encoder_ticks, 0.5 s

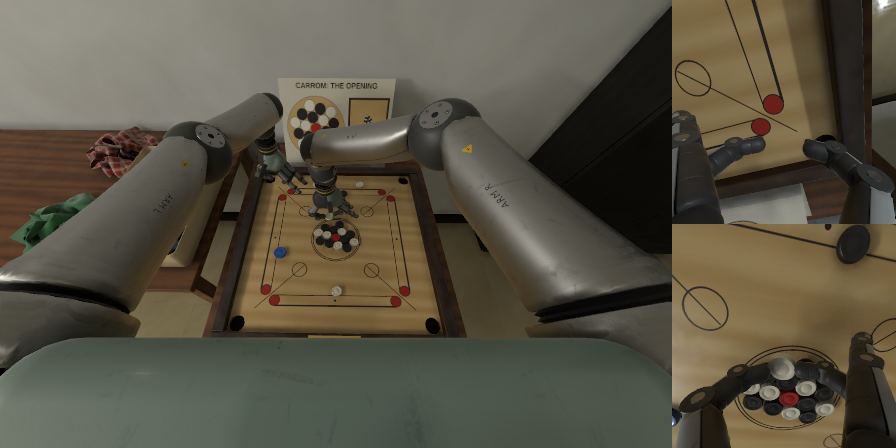R joints 91 -9 -127 61 -60 17 -119, 578 22 30, 1 -6 -100, 22 -97 6, 24, tips 0 -23 129, 23 83 144, 0 18 130, -23 90 140. L joints 86 2 -135 23 -63 38 12, 715 218 60, 1 1 -100, 35 94 1, 37, tips 0 28 129, 23 -99 133, 0 -27 131, -23 -101 130. Torso joints 719. Base. Head 0 57. Camera 127 1 682, 54 0 -84, 0 -100 0
3088,1951,604,2742,1361,2236,690,24,0,-23,129,23,83,144,0,18,130,-23,90,140,3023,2067,512,2310,1326,2475,2185,37,0,28,129,23,-99,133,0,-27,131,-23,-101,130,719,0,0,2048,2048,2697

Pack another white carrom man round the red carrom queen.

3076,1955,613,2730,1355,2222,657,10,0,-19,127,23,88,140,0,11,128,-23,89,140,3021,2066,511,2308,1327,2477,2186,37,0,28,129,23,-103,128,0,-27,131,-23,-103,129,720,0,0,2048,2049,2697
